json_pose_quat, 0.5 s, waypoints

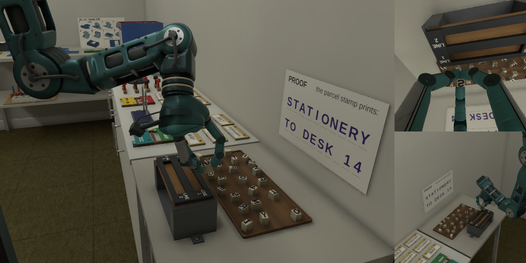R 400 -142 866, 30 -1 -96, 59 79 17, 14, tips 0 -9 152, 7 4 152, -25 14 153. Base. Camera 236 -663 1173, 27 88 -39, 96 -29 0
{"arm": {"position": [0.400, -0.142, 0.866], "rotation": [0.144, 0.322, 0.935, 0.042], "gripper": 0.014, "thumb": [0.000, -0.009, 0.152], "index": [0.007, 0.004, 0.152], "middle": [-0.025, 0.014, 0.153]}, "base": [0.000, 0.000, 0.000]}

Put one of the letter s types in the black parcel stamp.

{"arm": {"position": [0.379, -0.147, 0.846], "rotation": [0.107, 0.231, 0.967, 0.032], "gripper": 0.000, "thumb": [0.000, -0.006, 0.151], "index": [0.004, 0.002, 0.150], "middle": [-0.019, 0.011, 0.152]}, "base": [0.000, 0.000, 0.001]}
